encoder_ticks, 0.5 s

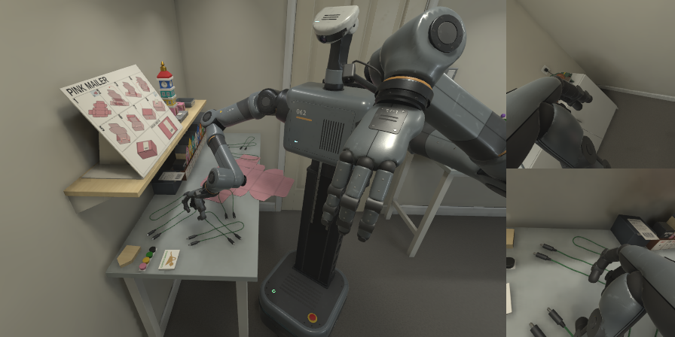R joints 18 69 -57 128 25 -105 164, 433 -331 98, 26 -1 -97, -11 -99 -2, 31, tips 17 12 113, 27 75 110, 6 44 75, -13 40 67. L joints 62 72 -22 117 74 -101 50, 557 240 523, 0 0 -100, -100 0 0, 96, tips 17 13 122, 29 -106 123, 6 -107 125, -18 -107 121. Torso joints 735. Base. Camera 871 301 743, -68 -53 -51, -61 79 0
2252,2828,1405,3500,2333,859,3909,31,17,12,113,27,75,110,6,44,75,-13,40,67,2757,2867,1797,3378,2894,904,2616,96,17,13,122,29,-106,123,6,-107,125,-18,-107,121,735,0,0,2048

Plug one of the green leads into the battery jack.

2247,2809,1382,3468,2307,883,3915,16,17,23,108,26,67,109,6,44,75,-13,40,67,2757,2867,1797,3378,2894,904,2616,96,17,13,122,29,-106,123,6,-107,125,-18,-107,121,735,0,0,2048
